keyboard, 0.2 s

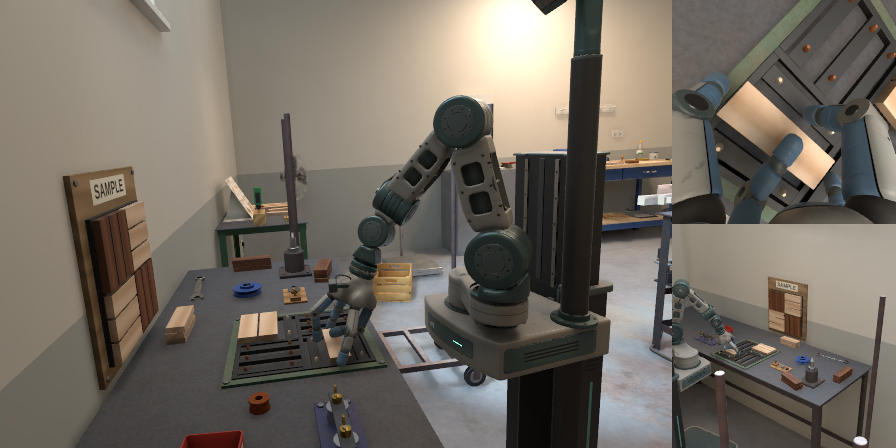R -24 437 906, -39 92 -7, -15 1 99, 156, tips 0 -88 158, 41 0 158, 0 87 157, 13 0 136. Base. Camera 467, -1 19 98, 100 6 0

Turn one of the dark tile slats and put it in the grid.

> a5 r25 s1
